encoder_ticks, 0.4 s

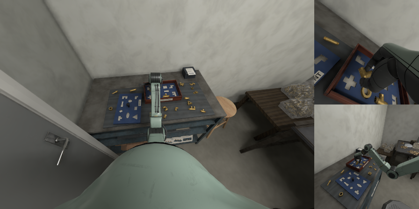R joints 0 31 96 3 -88 -3, 745 26 905, 3 1 -100, 100 7 3, 11, tips 20 36 148, 21 78 150, 8 54 76, -14 52 67. Torso joints 572. Base. Camera 105 -2 1544, 60 -2 -80, -3 -100 0
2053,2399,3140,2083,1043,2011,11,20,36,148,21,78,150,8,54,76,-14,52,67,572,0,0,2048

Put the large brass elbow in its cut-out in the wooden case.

1993,2444,3054,1924,1074,2221,0,21,50,144,23,65,146,8,55,76,-14,52,68,572,0,0,2048
